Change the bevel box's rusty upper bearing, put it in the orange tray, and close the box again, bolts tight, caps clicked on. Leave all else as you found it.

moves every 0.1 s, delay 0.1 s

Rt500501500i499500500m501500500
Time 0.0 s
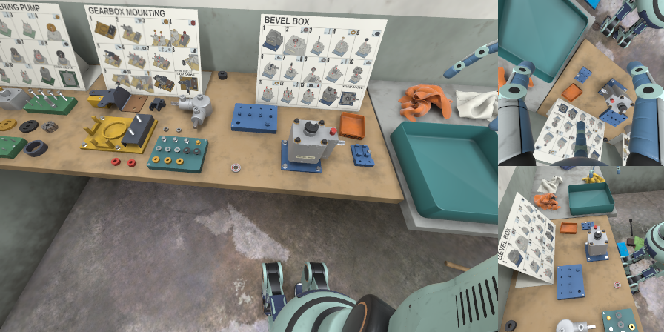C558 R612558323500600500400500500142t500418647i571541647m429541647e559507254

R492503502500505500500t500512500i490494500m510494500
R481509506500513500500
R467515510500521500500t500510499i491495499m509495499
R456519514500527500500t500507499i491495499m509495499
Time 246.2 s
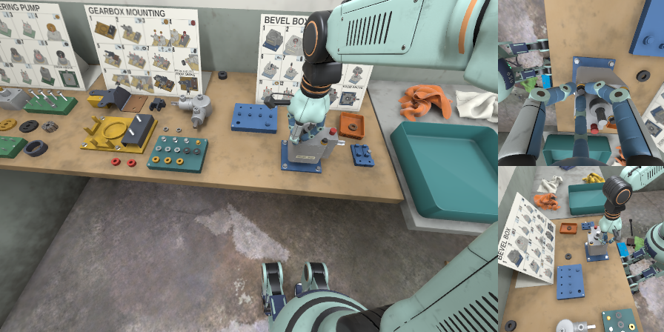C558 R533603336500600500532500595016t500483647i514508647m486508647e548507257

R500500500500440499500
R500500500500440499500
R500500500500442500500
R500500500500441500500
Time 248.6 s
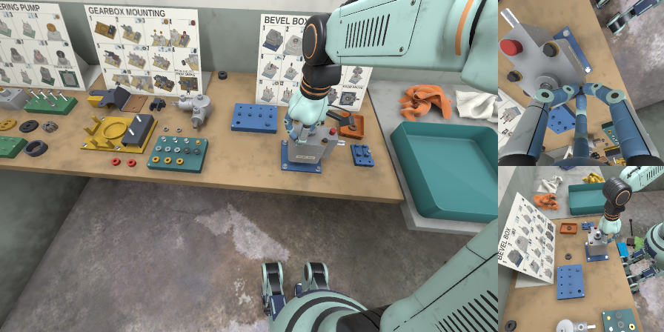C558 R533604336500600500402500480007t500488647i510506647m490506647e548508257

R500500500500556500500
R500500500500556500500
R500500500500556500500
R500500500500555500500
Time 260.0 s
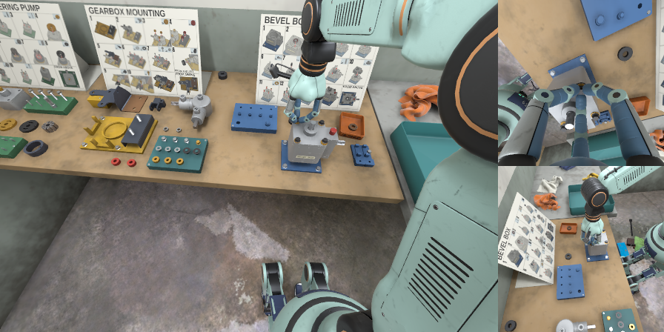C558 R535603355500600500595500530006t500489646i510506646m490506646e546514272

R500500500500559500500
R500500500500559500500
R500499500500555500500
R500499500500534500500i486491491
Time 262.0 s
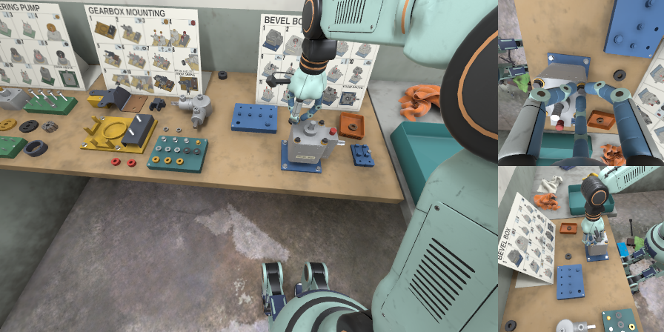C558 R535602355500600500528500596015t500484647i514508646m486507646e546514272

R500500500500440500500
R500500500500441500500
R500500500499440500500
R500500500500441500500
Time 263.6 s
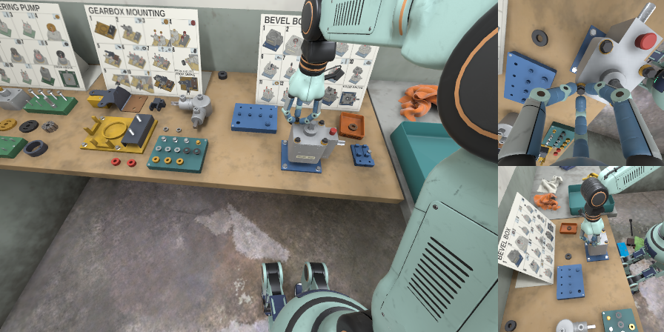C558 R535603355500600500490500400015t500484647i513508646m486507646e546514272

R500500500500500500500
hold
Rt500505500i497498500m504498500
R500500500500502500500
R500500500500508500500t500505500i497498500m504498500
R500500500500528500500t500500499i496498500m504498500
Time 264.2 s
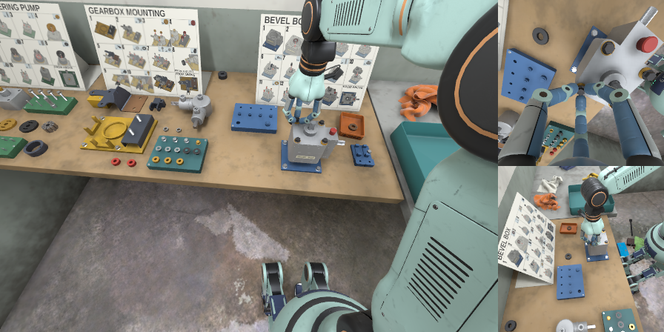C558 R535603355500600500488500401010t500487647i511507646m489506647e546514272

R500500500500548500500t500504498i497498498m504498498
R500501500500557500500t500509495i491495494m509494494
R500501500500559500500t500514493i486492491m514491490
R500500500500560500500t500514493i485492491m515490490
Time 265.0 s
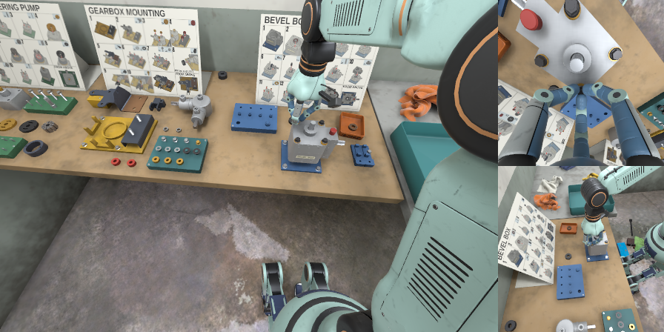C558 R535603355500600500401500515006t500489646i510506646m491506646e546514272

R500500500500559500500
R500500500500559500500
R500500500500559501500
R500500500500560501500
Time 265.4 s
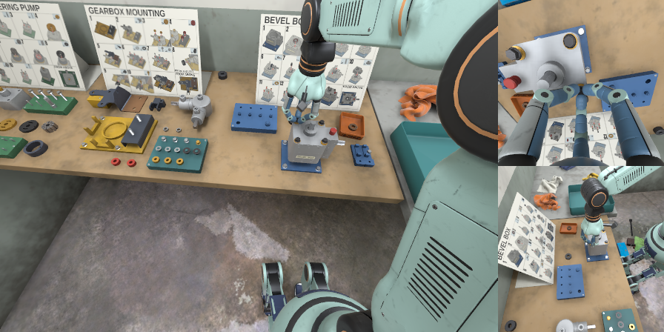C558 R535603355501600500449500586006t500489646i510506646m491506646e546514272

R500500500500560500500
R500500500500559500500
R500500500500559500500
R500500500500560500500
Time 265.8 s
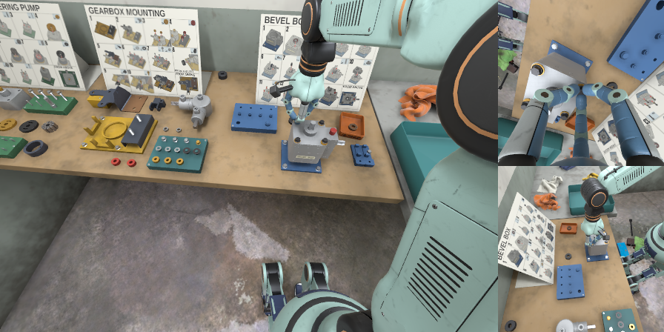C558 R535603355500600500535500594006t500489646i510506646m491506646e546515272

R499500500500560500500i485493491m514489490
R500500500500560500500
R500500500500560500500
R500500500500559500500
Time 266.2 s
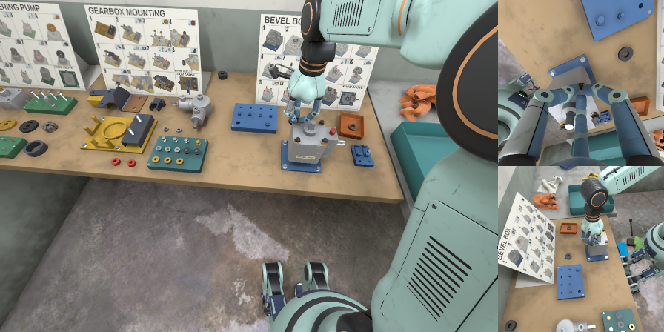C558 R535604355500600499595500531006t500489646i510506646m490506646e546515273

R500500500501559500500
R500500500501560500500
R500499500500555500500
R500500500500534500500
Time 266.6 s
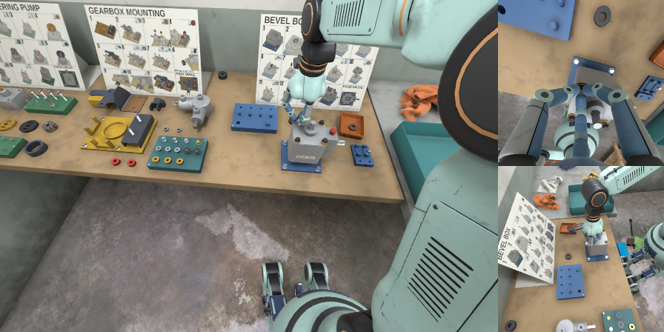C558 R535604355500600500584500446006t500489646i509506645m490506646e546514272

R500500500500512500500
hold
hold
R500499500500498500500t500510495i489494494m511492493
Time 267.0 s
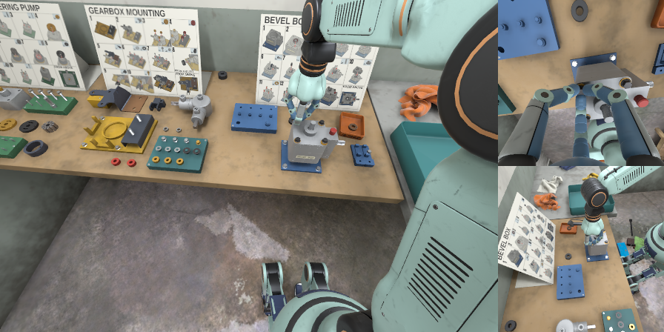C558 R535604355500600500571500430006t500489646i509506645m490505646e546514272

R500498500500492500500t500503499i496498498m504497498
R500497500500473500500t500499500i501500500m499501500
R500497500500452500500t500497500i503501500m498502500
R500498500500442500500
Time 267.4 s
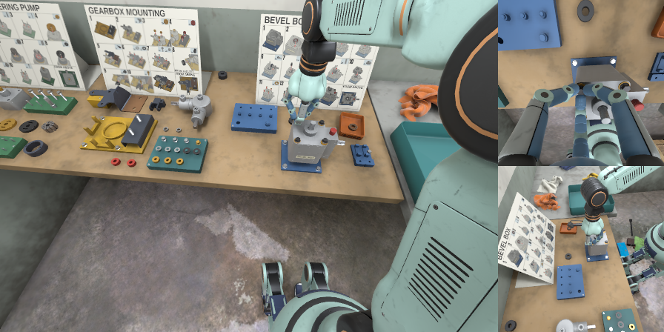C558 R535603355500600500588500453009t500487647i510507646m489506647e546514272

R500500500500441500500i502501500
R500500500500441500500t500499500m499501500
R500500500500441500500t500499500
R500500500500441500500t500499500i501500501m499500500
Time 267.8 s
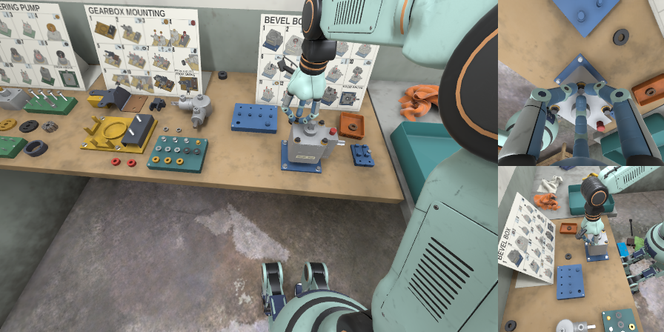C558 R535602355500600500592500539013t500485647i512508646m488508646e546514272

R500500500500441500500m499500500
R500500500500441500500
R500500500500440500500
R500500500500441500500
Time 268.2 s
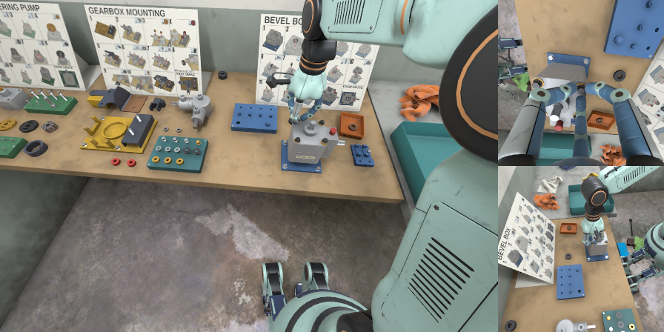C558 R535602355500600500527500596015t500484647i513508647m487508646e546514272

R500500500500441500500
R500500500500440500500
R500500500500441500500
R500500500500441499500
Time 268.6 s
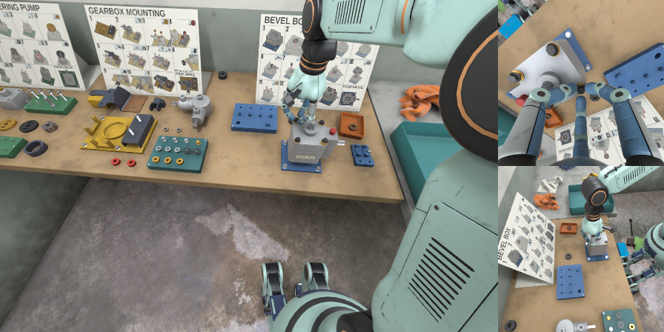C558 R535602355500600500442500582015t500484647i513508647m487508646e546514272

R500500500500441499500
R500500500500441500500
R500500500500441500500
R500500500500441500500
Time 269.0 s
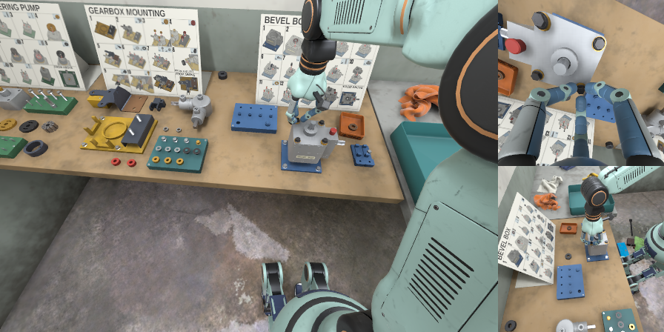C558 R535603355500600500400500506015t500484647i513508647m487508646e546514272

R500500500500441500500
R500500500500441500500
R500501500500440500500
R500502500500441500500
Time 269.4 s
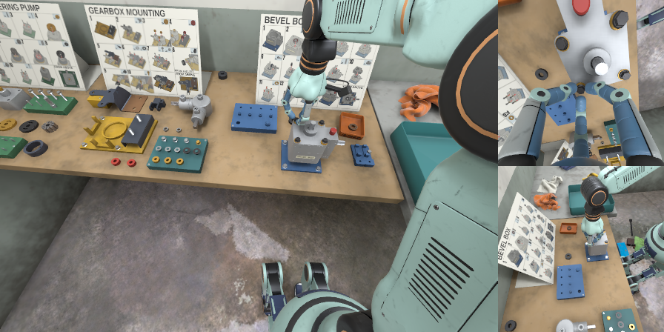C558 R535603355500600500432500426015t500484647i513508647m487508646e546514272

R500503500500444500500
R500502500500466500500
R500501500500488500500i501500500
hold
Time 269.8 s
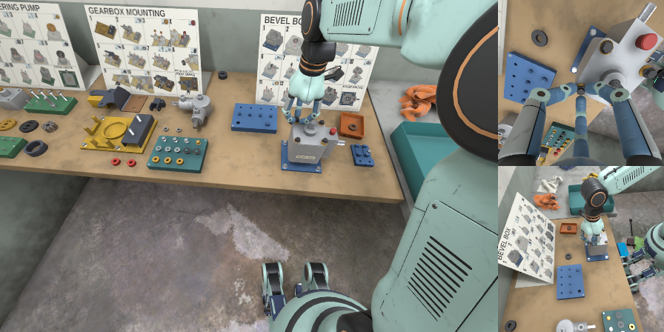C558 R535603355500600499490499401015t500484647i513508647m487508646e546515272

hold
R500500500501502500500t500505500i496497500m504498500
R500500500500508500500
R500500499500528500500t500505500i495498500m504498500
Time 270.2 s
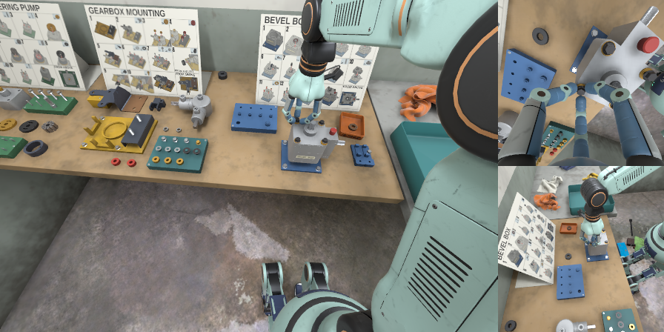C558 R535604355500600500488500401011t500487647i512507647m488507647e546514272

R500500500500548500500t500502499i499500499m501500499
R500500500500557500500t500506497i493497496m506496496
R500500500500559500500t500511494i487493492m512492493
R500500499500559500500t500514492i483491489m515490490
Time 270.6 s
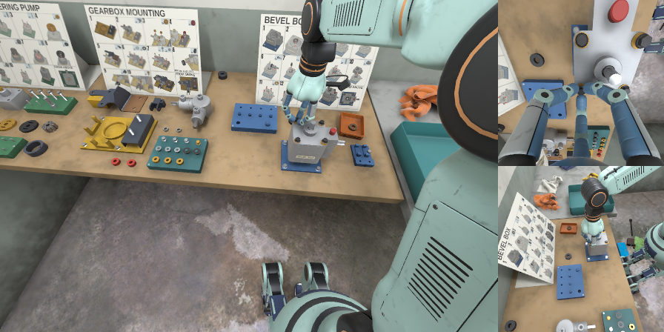C558 R535604355500600500426500433008t500488647i511506646m490507646e546514272

R499500499500559500500
R499499500500559500500t500513493
R500499500500559500500i485492491
R500499500500559501500
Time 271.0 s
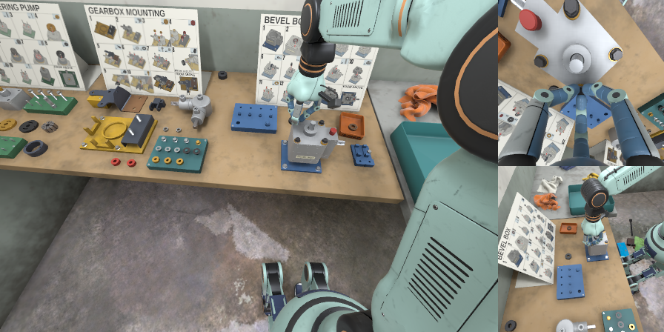C558 R535604355501600500401500515006t500489646i510505646m491506646e546514272

R500499500500559501500
R500500500500559500500
R499500500500559500500
R499499500500559500500
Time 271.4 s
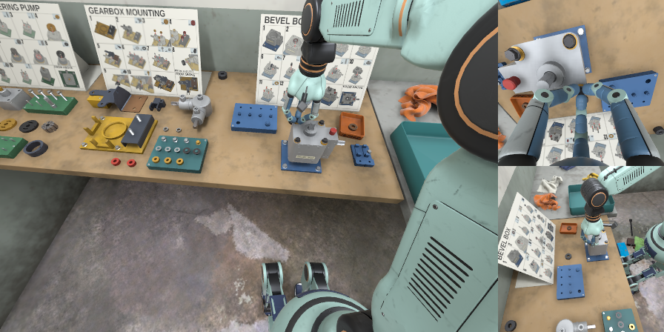C558 R535604355500600500449500586006t500489646i510505646m491506646e546514272

R500499500500560500500
R500499500500560500500
R500499500500560501500i484492491m514490491
R500500500500560501500
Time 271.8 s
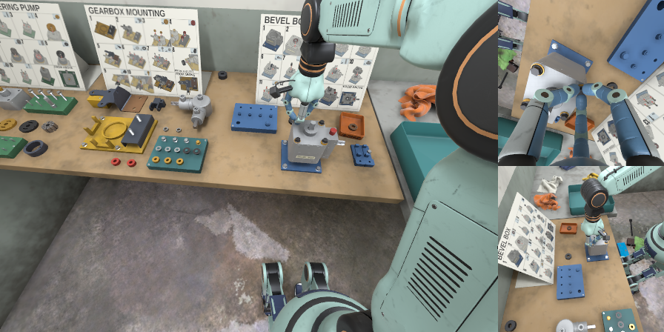C558 R535604355500600500536500593006t500489646i510505646m491506646e546515272

R499500500500559500500
R499499500500559499500
R500499500500560500500
R500500500501560500500
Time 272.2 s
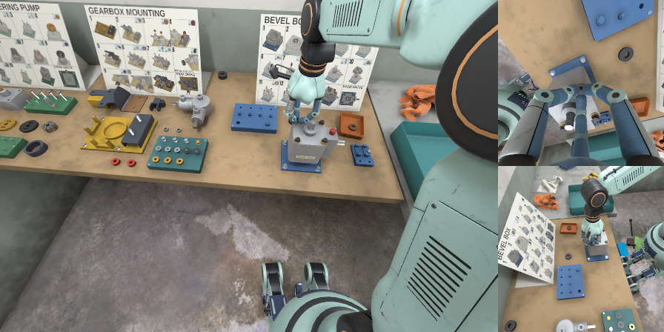C558 R535604355500600499595500532006t500489646i510506646m490506646e546515273

R500500499500560500500
R500499499500559500500
R500500500500555500500
R500500500500535500500
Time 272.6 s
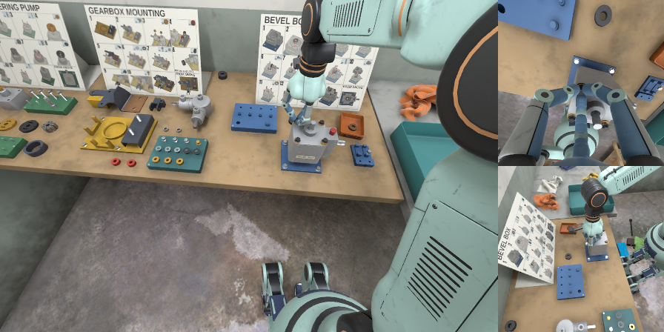C558 R535604355500600500585500447006t500489646i510505646m491506646e546515272

R500499500500513500500
hold
Ri484492490m513489491
R500500499500500500500
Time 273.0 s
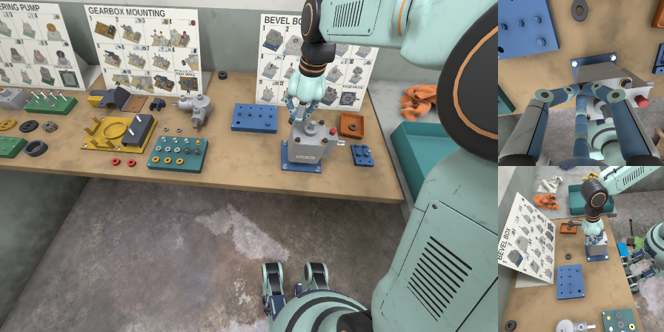C558 R535604355500600500571500430006t500489646i510505646m490506646e546515272

hold
R500499500500499500500t500507497i492496496m507495496
R500498500500497500500t500501500i500500501m500501500
R500497500500483500500t500498500i502501500m498501500
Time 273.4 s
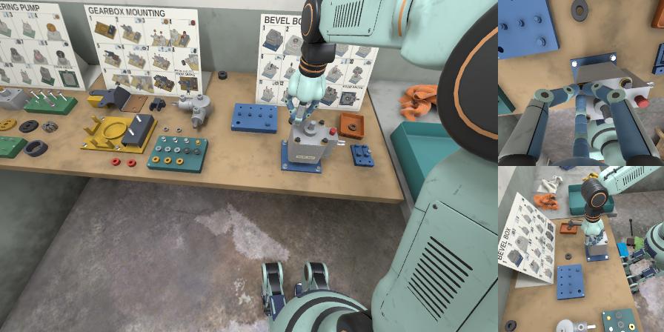C558 R535604355500600500572500431007t500488647i510506647m490506646e546514272

R500497500500461500500t500497499i503501499m497502499
R500498500500446500500i502501499m498501500
R500500500500442500500m499501500
R500500500500440500500t500499500
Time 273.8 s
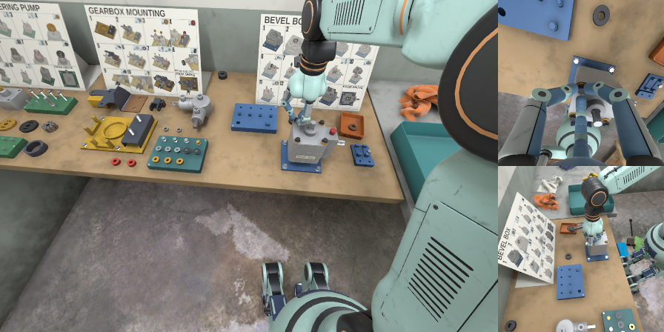C558 R535603355500600500596500473013t500486646i513507646m487507646e546514272

R500500500500440500500
R500500500500441500500m499500500
R500500500500441500500
R500500500500441500500
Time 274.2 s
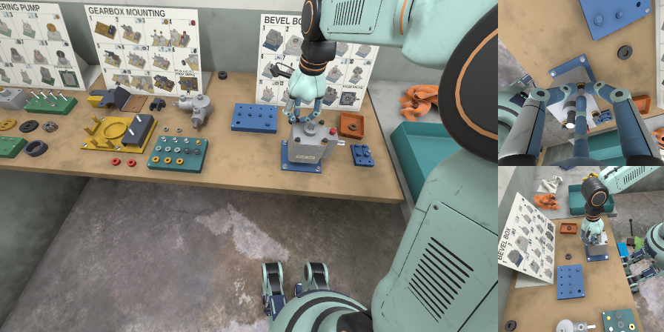C558 R535603355500600500574500567014t500485646i513507646m487508646e546514272

R500500500500441500500m499500500
R500500500500440500500m500500501
R500500500500441500500
R500500500500441500500
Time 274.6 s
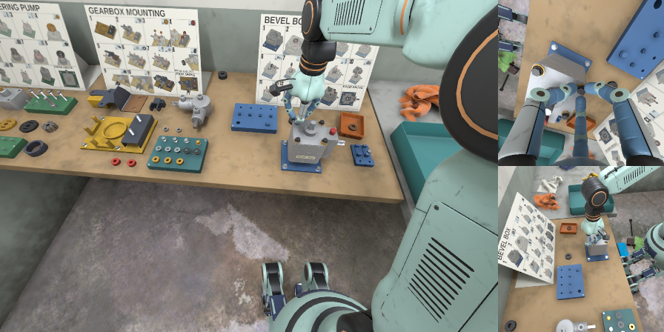C558 R535603355500600500494500600015t500485646i513507646m486508646e546514272

R500500500500442500500
R500500500500441499500
R500500500500441499500
R500500500500441500500
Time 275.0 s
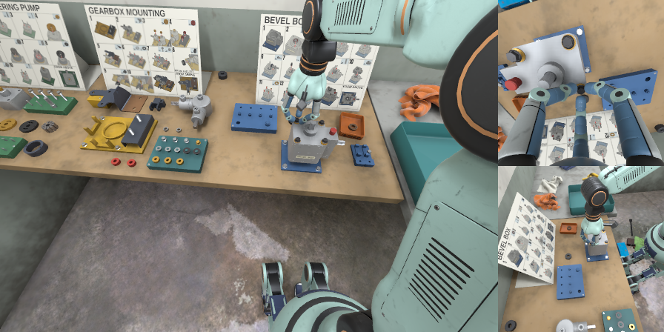C558 R535603355500600500419500559015t500485646i513507646m486508647e546514272

R500500500500440500500
R500500500500441500500
R500500500500441500500
R500500500500441499500
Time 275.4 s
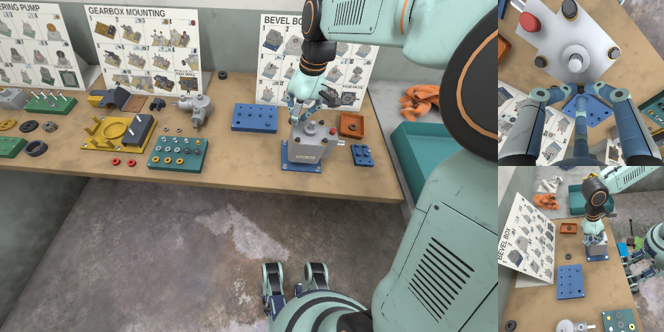C558 R535603355500600500404500473015t500485646i513507646m486508647e546514272

R500500500500440499500
R499501500500441500500
R500503500500441500500
R500503500500454500500
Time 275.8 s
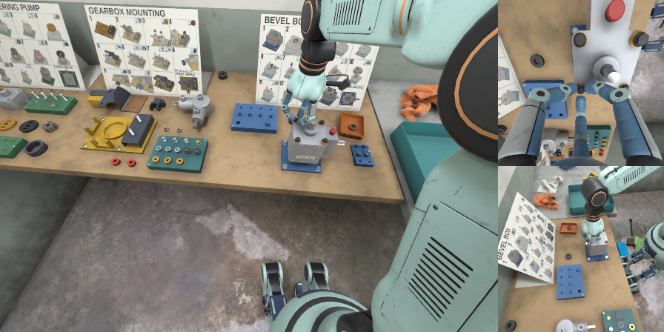C558 R535603355500600500460500408015t500485646i513507646m486508647e546514272

R500501500500477500500
Ri501501500
hold
hold
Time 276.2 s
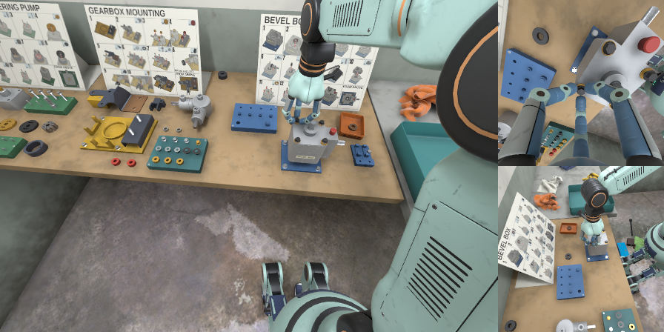C558 R535604355500600500490500400015t500485646i514508646m486508647e546514272

R500500500500502500500t500504500i496498500m505497499
R500500500500507500500m505497499
R500500500500527500500t500504500m505498500
R500501500500548500500t500501500i499500500m501500500
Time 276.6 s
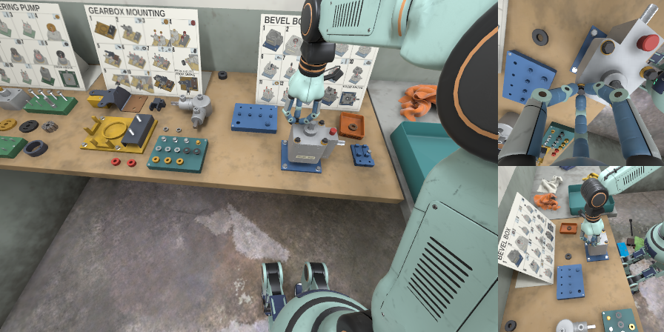C558 R535604355500600500481500402010t500487647i512507647m489506647e546514272

R500501499500558500500t500505497i493497496m506496496
R500501499500560500500t500509495i487493492m511492492
R500500500500560500500t500513493i484491490m515490490
R500500500500560500500i485492491
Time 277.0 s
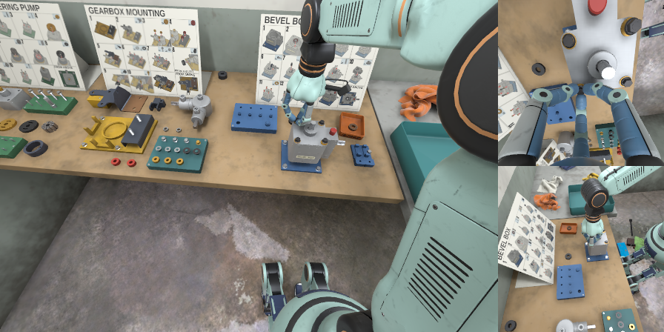C558 R535604355500600500413500450007t500488646i510506646m491505646e546515272

R500500500500559500500
R500500499500559500500
R500499499500560501500
R500499499500560501500
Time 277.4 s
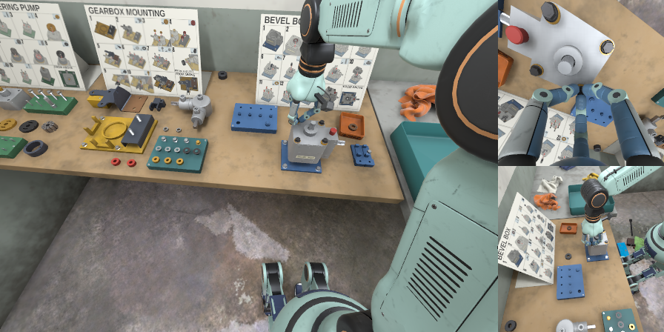C558 R535604355500600500407500537006t500488646i509506645m490505646e546514272

R500500499500559500500
R500500499500560500500
R500500499500559500500
R500499499500559500500
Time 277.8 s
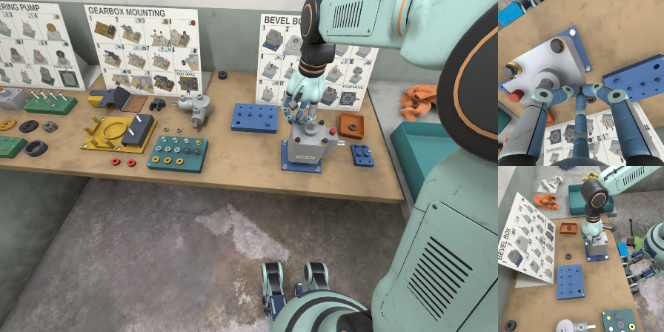C558 R535604355500600500470500595006t500488646i509506646m490506646e546514272

R500499499500560500500
R500500499500559501500i487492492m515489490
R499500500500560501500
R499500500500559500500
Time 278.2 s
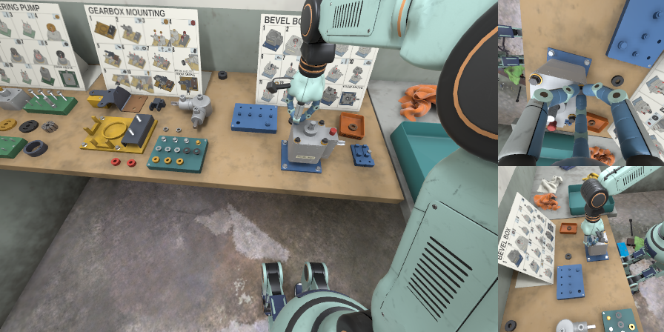C558 R535604355500600500556500583006t500489646i510506646m490506646e546515272

R499500499500559500500
R499500499500559500500
R500500500500560500500
R499500500500560500500
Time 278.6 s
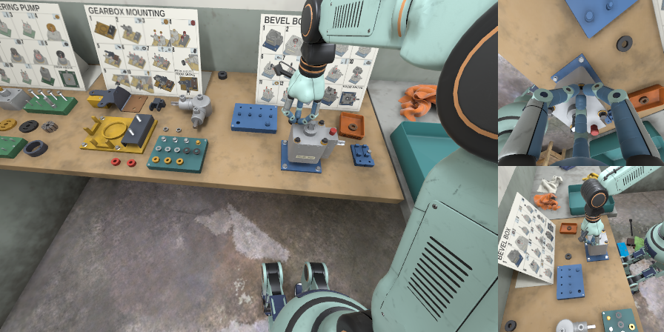C558 R535604355500600500600500510006t500489646i510506646m491505646e546515272

R499499500500560500500
R500500500500556500500
R500500500500535500500
hold
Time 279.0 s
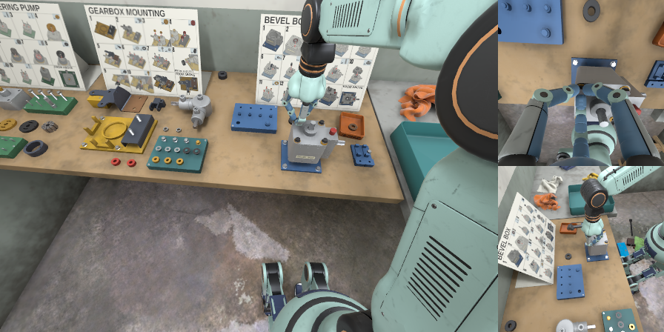C558 R535604355500600500574500433006t500489646i510506646m491505646e546515273

hold
hold
R500499500500498500500t500506497i493496496m508494495
R500498500500493500500t500499500i499500500m501500500
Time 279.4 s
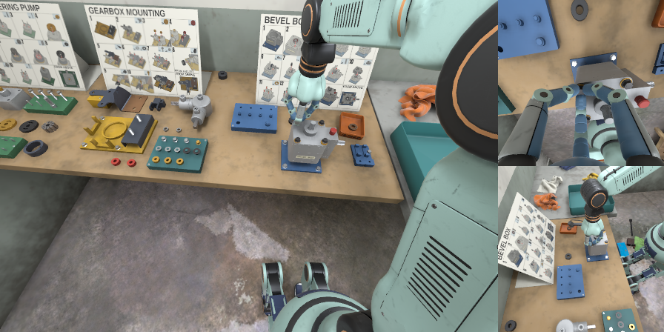C558 R535604355500600500572500430006t500488646i510506646m491505646e546515273

R500497500500473500500t500498500i502501500m498501500
R499497500501452500500t500498500i502501500m498501500
R499499500501443500500
R500500500500441500500
